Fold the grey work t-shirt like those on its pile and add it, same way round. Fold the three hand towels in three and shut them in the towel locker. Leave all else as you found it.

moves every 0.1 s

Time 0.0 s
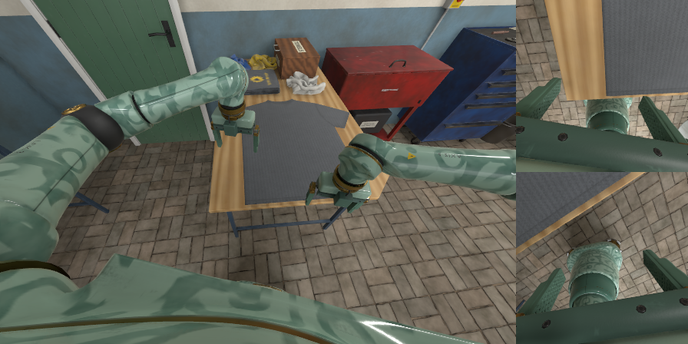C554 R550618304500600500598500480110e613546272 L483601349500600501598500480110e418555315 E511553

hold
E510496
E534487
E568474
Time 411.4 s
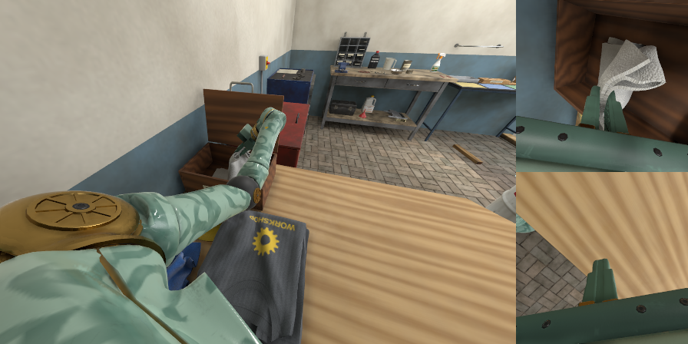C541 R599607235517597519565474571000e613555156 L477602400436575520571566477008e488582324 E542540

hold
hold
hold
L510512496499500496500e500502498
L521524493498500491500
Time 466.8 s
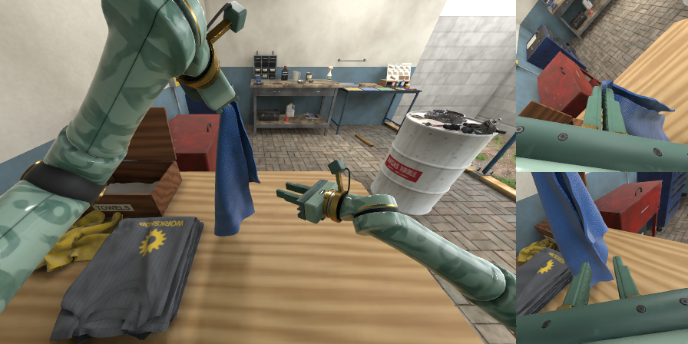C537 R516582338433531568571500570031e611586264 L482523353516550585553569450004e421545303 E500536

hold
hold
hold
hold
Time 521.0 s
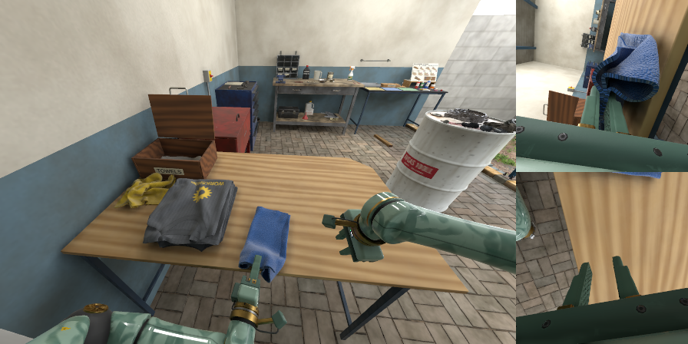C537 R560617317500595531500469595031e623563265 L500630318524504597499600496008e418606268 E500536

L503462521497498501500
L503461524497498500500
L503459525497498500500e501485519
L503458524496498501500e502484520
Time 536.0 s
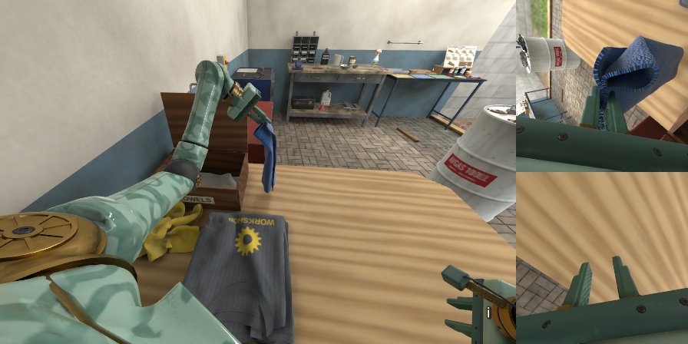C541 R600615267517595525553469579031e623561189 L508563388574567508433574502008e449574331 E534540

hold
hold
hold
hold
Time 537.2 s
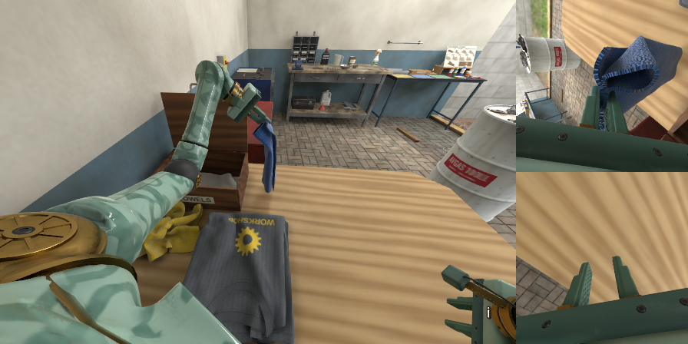C541 R600615267517595525553469579031e623561189 L508563388574567508433574502008e449574331 E534540

L466500501501502500500
L458500502501502500500e475500498
L460501502501502500500
L462502502502503500500
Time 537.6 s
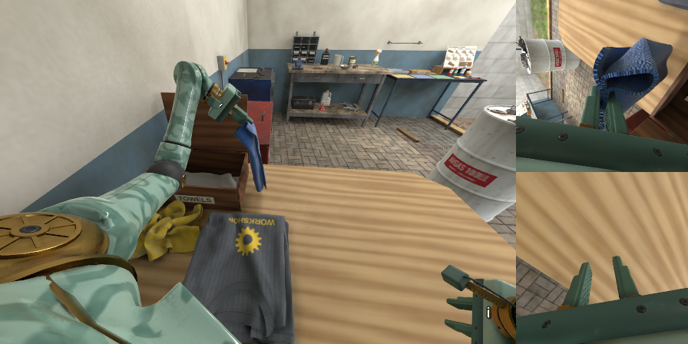C541 R600615267517595525553469579031e623561189 L491564389575566507433574505008e439574331 E534540

L462502502
L462505503501501501500
L463509503500501503500
L464513503500501503500
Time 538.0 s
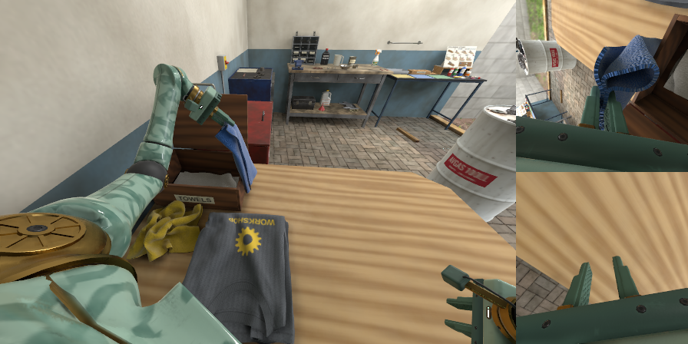C541 R600615267517595525553469579031e623561189 L475567390573568506432573507008e428573329 E534540

L464517502500500503500
L466520502501500504500
L468521502501500504500
L471522503501500505500
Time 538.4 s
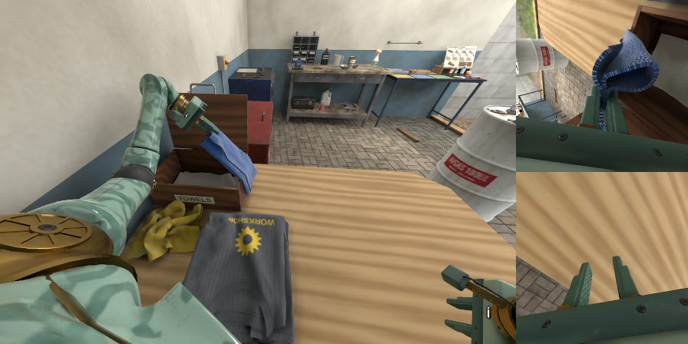C541 R600615267517595525553469579031e623561189 L461576392570571507428570507008e421575326 E534540

L472523503501500506500
L474524502501500507500
L475526501501500507500
L475528501501499507500
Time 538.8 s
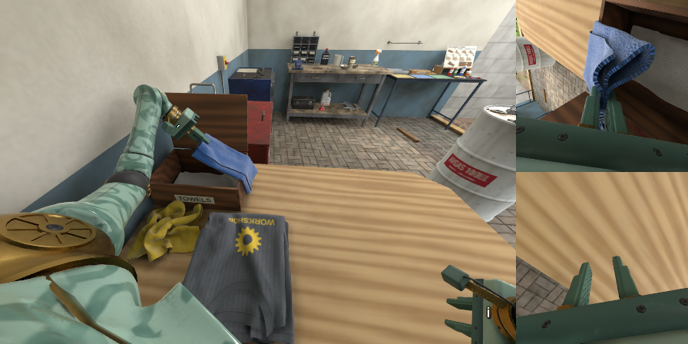C541 R600615267517595525553469579031e623561189 L450587393563577508422563508008e418577324 E534540

L476529502502499507500
L476529502502500509500
L476530502502500511500
L476531502502499512500
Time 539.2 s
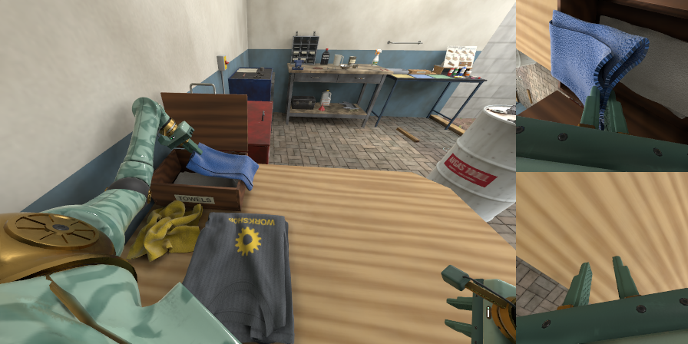C541 R600615267517595525553469579031e623561189 L440600394553584511415552509008e418580321 E534540

L479530501502499512500
L486519501
L495506500501500503500
hold
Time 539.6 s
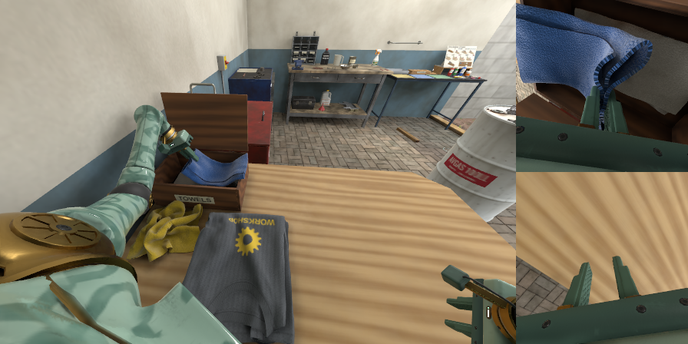C541 R600615267518595525553469579031e623561189 L435607394545588513411544510008e418583320 E534540

hold
L500499500500500501500
hold
hold
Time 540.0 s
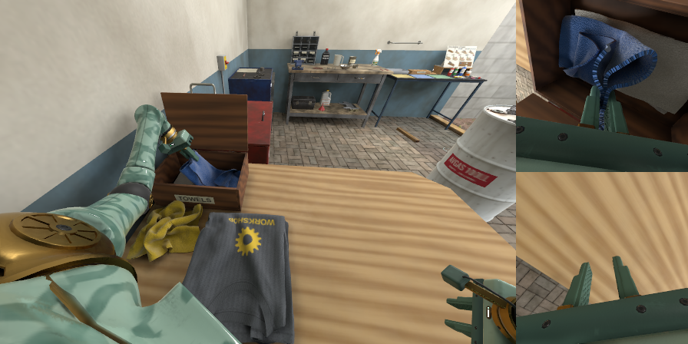C541 R600615267518595525553469579031e623561189 L435607394545589513411544510008e418583320 E534540

hold
hold
hold
hold
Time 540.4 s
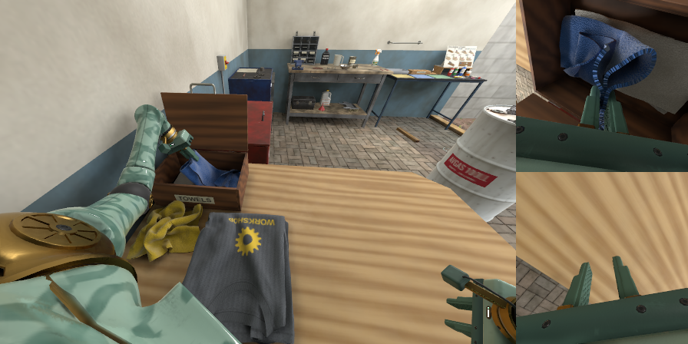C541 R600615267518595525553469579031e623561189 L435607394545589513411544510008e418583320 E534540

hold
hold
L506486499499500497500
L513472498499500494500
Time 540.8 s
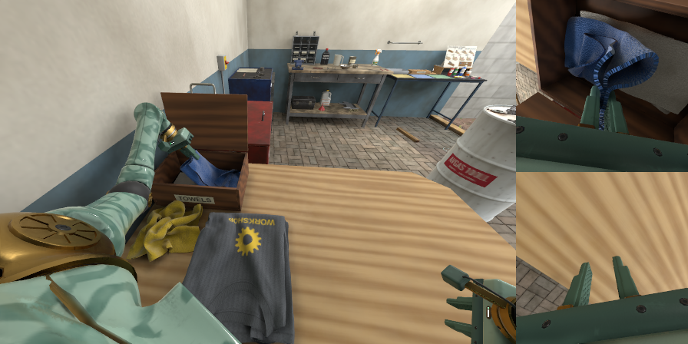C541 R600615267518595525553469579031e623561189 L437603394547587512412547509008e418582320 E534540

L515465498499500493500e489484504
L515464498498500492500e487482504
L515463498498500492500
L516463498499501491500
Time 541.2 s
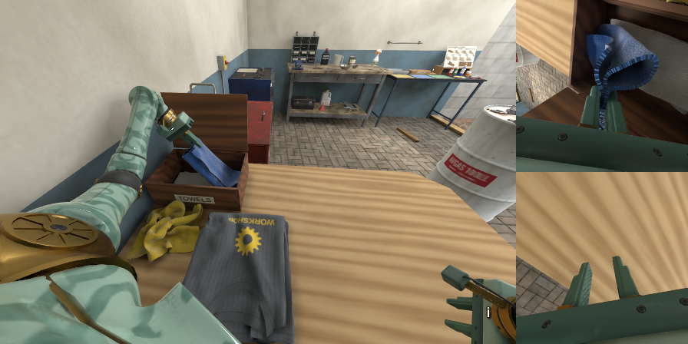C541 R600615267518595525553469579031e623561189 L443588394556582510417556508008e414575322 E534540

L516461498499501489500
L516461498498501488500
L517460498498500487500
L517459498498500487500
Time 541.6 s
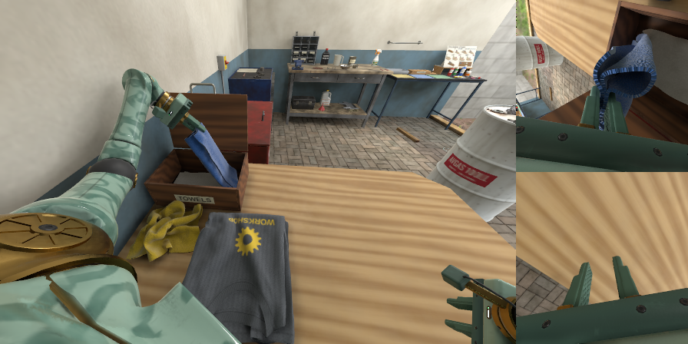C541 R600615267518595525553469579031e623561189 L451572393569572508428569507008e412568325 E534540

L518457498498501487500
L516460498499501487500e507488508
L510475498
L504491499500500496500
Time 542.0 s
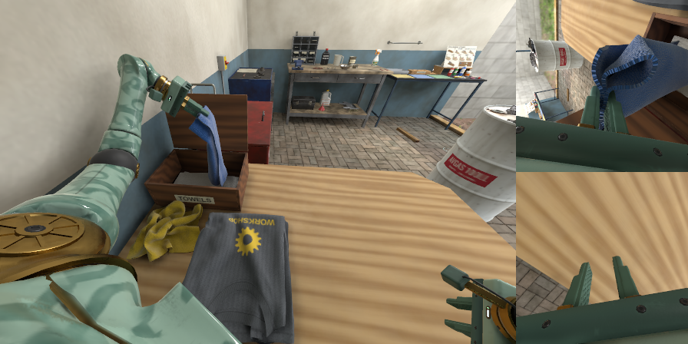C541 R600615267517595525553469579031e623561189 L456559392578562506438578507008e414563328 E534540

L500498500
hold
hold
hold
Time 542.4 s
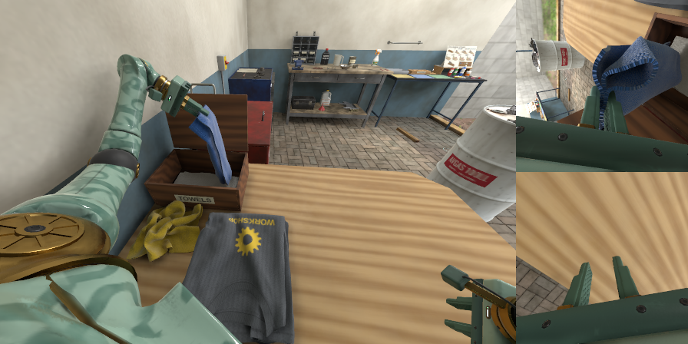C541 R600615267517595525553469579031e623561189 L456559392579561506439579507008e414564328 E534540

hold
hold
hold
hold
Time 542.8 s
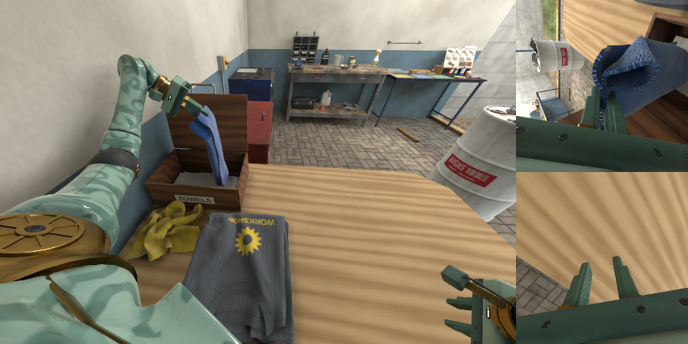C541 R600615267518595525553469579031e623561189 L456559392579561506439579507008e414564328 E534540

hold
hold
L514502498500500501500
L528505497500500502500
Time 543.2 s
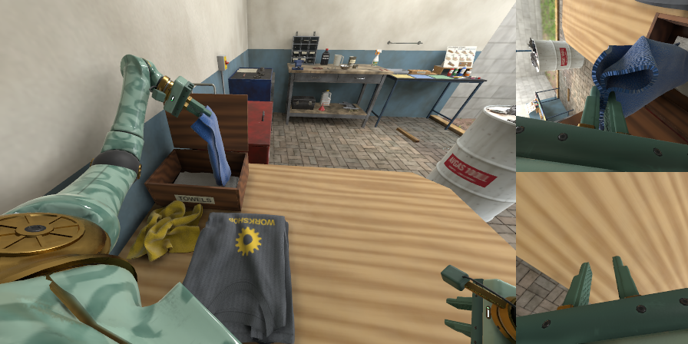C541 R600615267518595525553469579031e623561189 L460559392578562506438578507008e415564328 E534540

L532507497500500502500
L528507497500500502500
L523508497500500503500
L520508497500500503500
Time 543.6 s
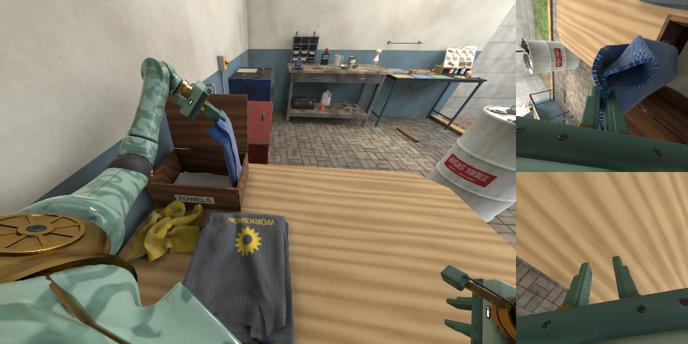C541 R600615267518595525553469579031e623561189 L471563391575566506434575507008e420568329 E534540

L518508498500500502500
L516508498500500502500
L512509498501500502500
L508510498501500502500
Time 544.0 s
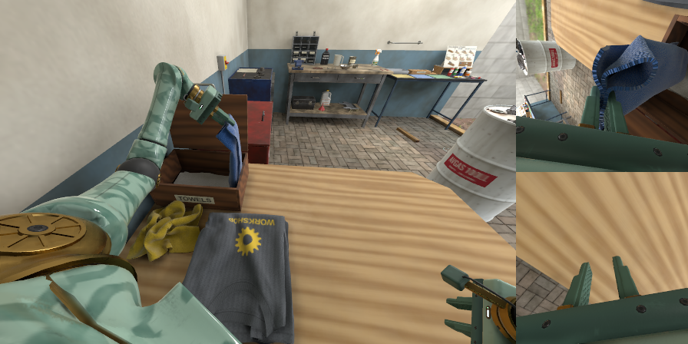C541 R600615267518595525553469579031e623561189 L478567390573568507431573507008e424571329 E534540

L499511500500500502500
L490512501500500502500
L479511502500500503500e493503496
L469508502500500503500
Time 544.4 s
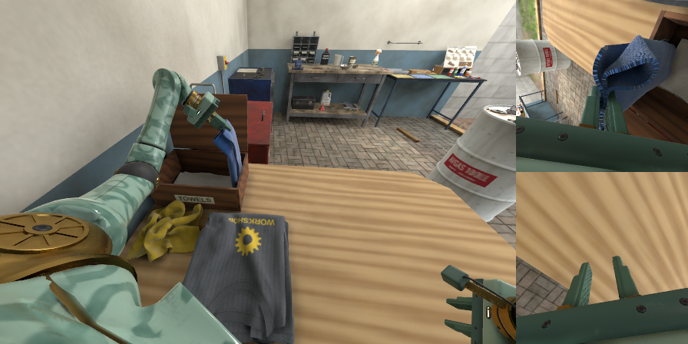C541 R600615267517595525553469579031e623561189 L472572391570571507429570507008e423573328 E534540

L463506502501500504500
L461507503501500504500
L464510503501500504500
L467514503501500505500
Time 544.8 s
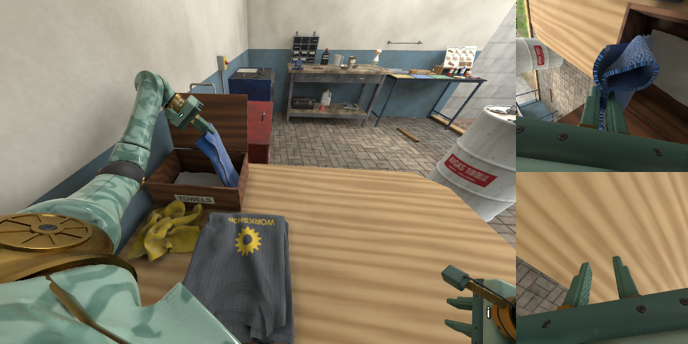C541 R600615267517595525553469579031e623561189 L456576392567574508425566508008e416571326 E534540

L472518502501499505500
L473521502501499505500
L474524502501500505500e499508495
L474527502501500506500
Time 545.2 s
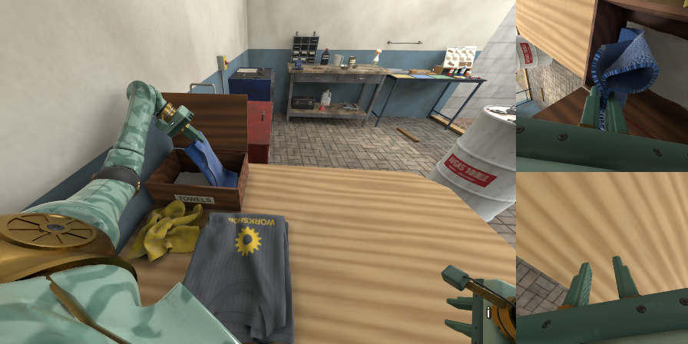C541 R600615267517595525553469579031e623561189 L445586394561578509421561509008e413573323 E534540

L474531502501499509500
L473534502502499513500
L473537502502499515500
L475538502502499514500
